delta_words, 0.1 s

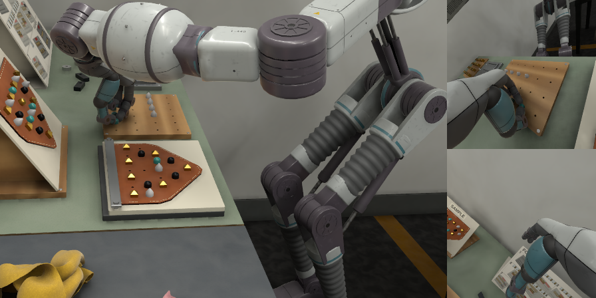R -387 157 1515, 0 100 0, -91 0 -41, 119, tips 21 -14 152, 30 130 154, 6 130 155. L -201 565 1322, -3 100 -4, -40 -5 -92, 0, tips 24 -43 133, 28 -70 135, 9 -54 88. Camera 1357, 3 42 91, 100 -8 0

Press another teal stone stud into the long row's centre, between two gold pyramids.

R right 0 L up 8 near 1 open 1t501495498i501504499m500500496
